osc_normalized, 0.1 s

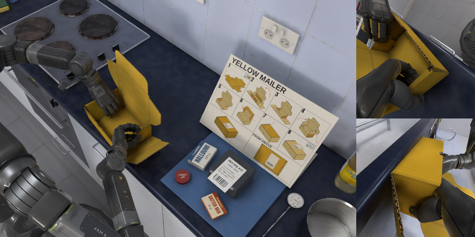R 418 -159 54, 89 -13 -43, 15 99 0, 0, tips 15 38 124, 20 50 125, 4 51 125, -13 49 120, -28 49 110. L 444 49 25, 26 14 -96, 21 96 20, 35, tips 13 -24 124, 22 -75 126, 4 -71 126, -12 -67 122, -27 -69 109. Base. Camera -33 -742 1108, 46 39 -80, 66 -75 1

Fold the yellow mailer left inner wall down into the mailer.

[0.000, 0.000, 0.000, 0.000, 0.000, 0.000, 0.99, 0.000, 0.000, 0.000, 0.000, 0.000, 0.000, 0.000, 0.000, 0.000, 0.000, 0.000, 0.000, 0.000, 0.000, 0.000, 0.005, 0.004, 0.000, 0.000, 0.000, 0.000, 0.33, 0.000, 0.000, 0.000, 0.001, 0.007, 0.000, 0.000, 0.000, 0.000, 0.000, 0.026, 0.000, 0.000, 0.019, 0.000, 0.000, 0.000, 0.000]
